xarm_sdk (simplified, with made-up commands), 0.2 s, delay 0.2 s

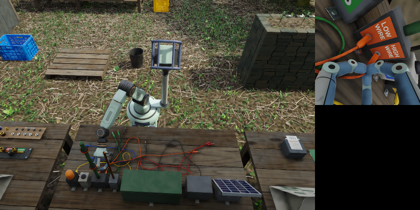R 660 -218 39, 82 -2 -58, 28 -86 42, 1, tips 0 -10 133, 5 2 134, -9 4 134. Base. Camera 1263 189 1359, -67 -2 -74, -3 100 0
arm.set_servo_cartesian([659.8, -218.5, 38.6, 144.0, -44.3, 44.6])
arm.set_gripper_position(4)
arm.move_thumb(0.0, -10.2, 133.3)
arm.move_index(4.6, 2.5, 133.7)
arm.move_middle(-8.8, 3.6, 133.5)
base.move(0.0, 0.0, 0.0)

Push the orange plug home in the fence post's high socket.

arm.set_servo_cartesian([677.7, -218.9, 38.9, 144.1, -44.3, 44.6])
arm.set_gripper_position(0)
arm.move_thumb(0.0, 5.3, 122.7)
arm.move_index(-11.2, -6.1, 117.5)
arm.move_middle(9.7, -5.7, 117.3)
base.move(0.1, 0.2, 0.0)
